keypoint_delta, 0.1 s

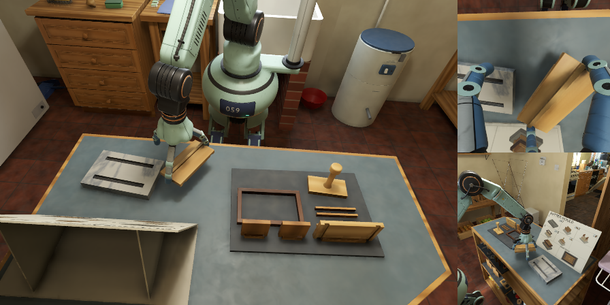R -127 580 524, -6 100 6, 82 8 -56, 142, tips 0 -78 146, 81 39 141, -81 39 141. Base. Camera 655, 3 73 68, 100 -3 0

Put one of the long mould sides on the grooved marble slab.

R504501510534504523503494497t500499500i480496507m521496508 B500500500
